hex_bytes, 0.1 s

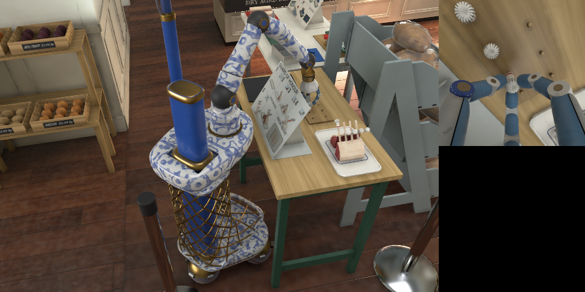R 412 1110 1553, 17 99 3, 64 -9 -77, 16, tips 0 -16 146, 14 8 146, -13 8 146. Base. Camera 1182, -3 66 75, 100 5 0

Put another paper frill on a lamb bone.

7F785277F79A7A97E8FD3800800800800800800800800800800800800
